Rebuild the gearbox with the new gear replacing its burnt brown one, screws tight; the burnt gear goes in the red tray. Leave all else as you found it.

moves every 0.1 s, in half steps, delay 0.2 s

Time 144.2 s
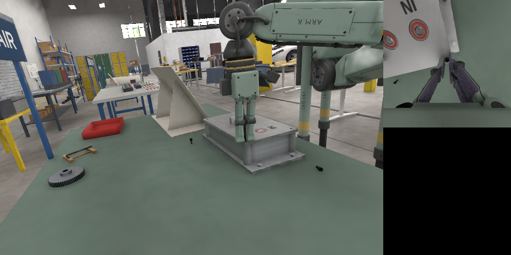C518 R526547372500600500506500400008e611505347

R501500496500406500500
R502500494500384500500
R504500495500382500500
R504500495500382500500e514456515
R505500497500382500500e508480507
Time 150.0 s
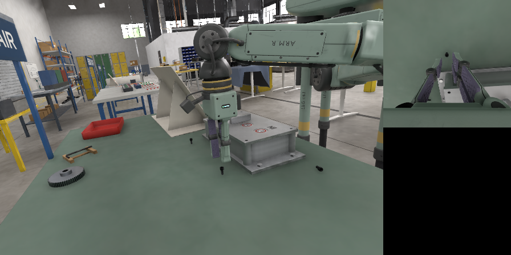C518 R512553367500600500476500597026e599509348

R519426542500496500500
R526448553500496500500
R531464563500494500500
R536478575501494498500
R539488585501494498500e505486504
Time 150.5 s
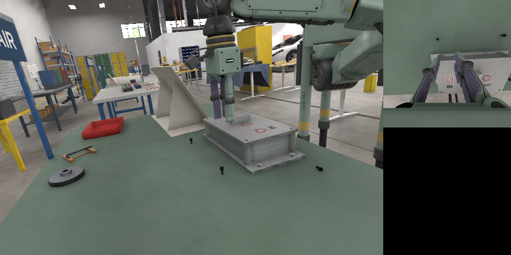C518 R517533379499600500473500596033e601495352

R546496596e499496502
R547502600503496499500e497494503
R541516585503496499500e494494504
R531528565
R516532535
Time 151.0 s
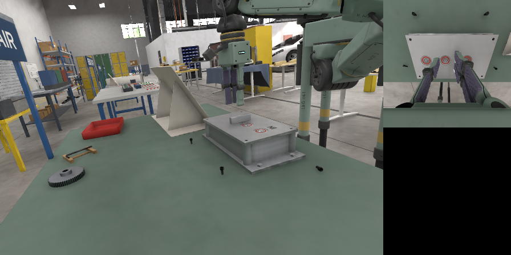C518 R529531403500600500468500595033e602491354

R506532515
R501522503
R500510500
hold
hold
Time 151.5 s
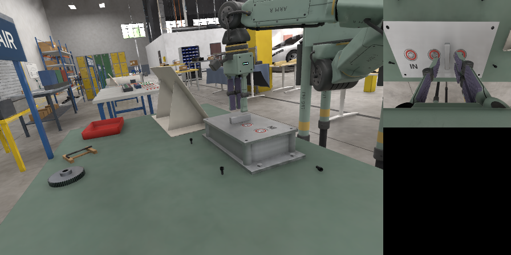C518 R532538410500600500468500595033e601492353

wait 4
R498522499
R498542499
R500540500
R500530500
R500516500
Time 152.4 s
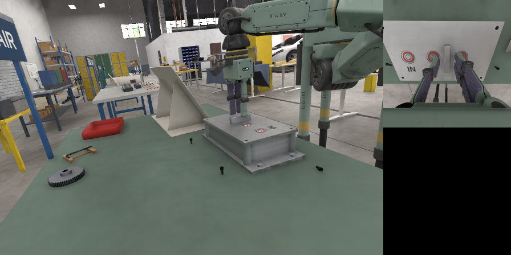C518 R532543410500600500468500595033e601494353

hold
hold
R500500500500500500466
hold
hold
hold
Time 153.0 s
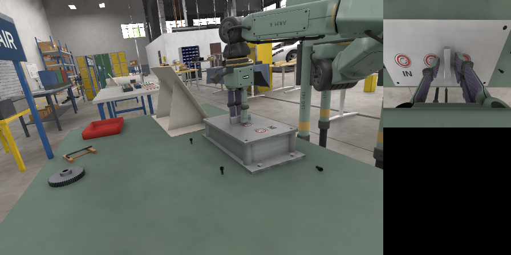C518 R532547410500600500468500595033e601495352

hold
hold
hold
hold
hold
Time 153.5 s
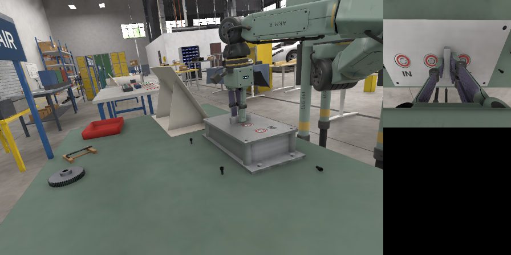C518 R532547410500600500468500595014e601495352

hold
R500494500
R501486498
R501468496
R504454489
R507460460
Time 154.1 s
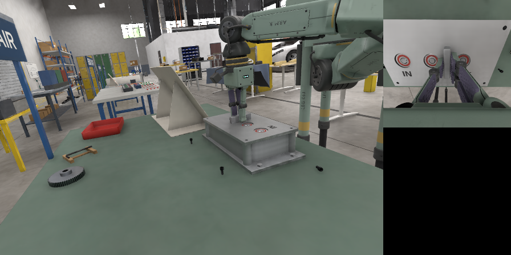C518 R532546410500600501468499595014e601495352

R509476429
R512482409
R515488399
R515492398
R515496398
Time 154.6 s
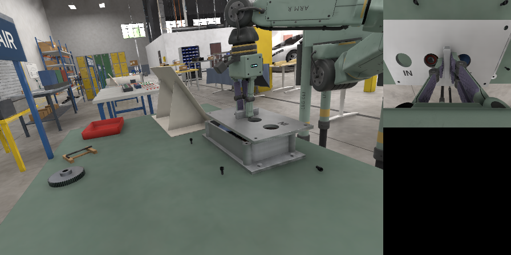C518 R534539393500600501468499595014e610496350

R516496396e552494503
R516494396497498501500e549490506
R516492396e537500502
R514494395e523508499
R514496397e519506500
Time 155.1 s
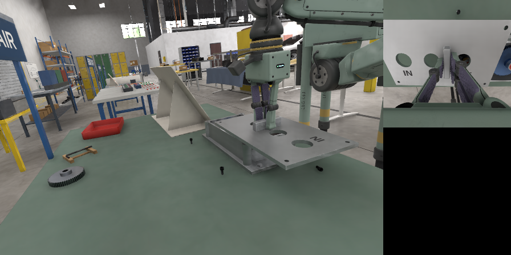C518 R539539365500600501468499595014e625499349

R515496399e516482508
R513494405e509474510
R512496413
R509522436
R505550460
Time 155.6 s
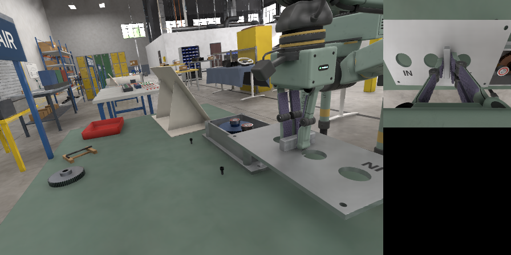C518 R543540337500600501468499595014e630499350

R502570482
R499574497
R499564504
R499546502
R500526500
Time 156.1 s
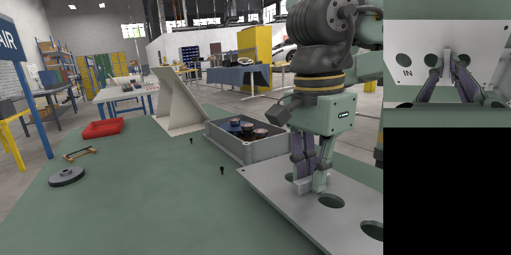C518 R544555329500600500468500595014e632507348

R499512502
R499502502
R499506502500500500520
hold
hold
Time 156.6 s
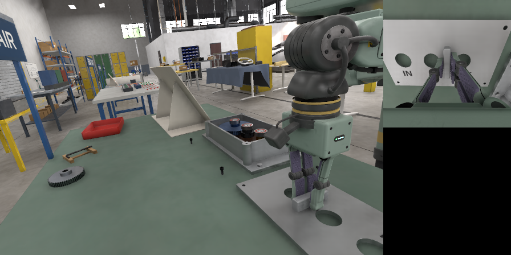C518 R544563329500600500468500595014e632510347

hold
hold
hold
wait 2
R501470504500500500516
R499438510
